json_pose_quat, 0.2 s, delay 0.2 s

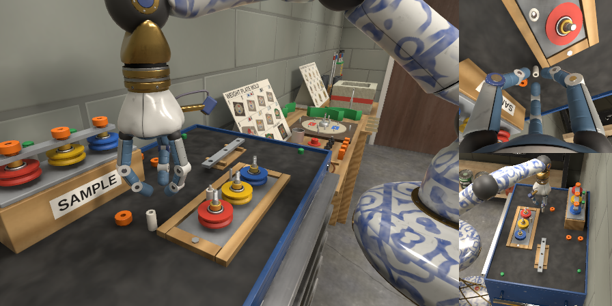R 507 310 79, -1 0 -100, -50 86 0, 22, tips 0 -19 147, 16 9 147, -16 10 146. Base. Camera 234 569 295, 45 -79 -41, -87 -50 1
{"arm": {"position": [0.507, 0.310, 0.079], "rotation": [0.003, 0.261, -0.965, 0.001], "gripper": 0.022, "thumb": [0.000, -0.019, 0.147], "index": [0.016, 0.009, 0.147], "middle": [-0.016, 0.010, 0.146]}, "base": [0.000, 0.000, 0.000]}

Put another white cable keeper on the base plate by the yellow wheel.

{"arm": {"position": [0.516, 0.328, 0.071], "rotation": [0.000, 0.261, -0.965, 0.000], "index": [0.017, 0.010, 0.147]}}
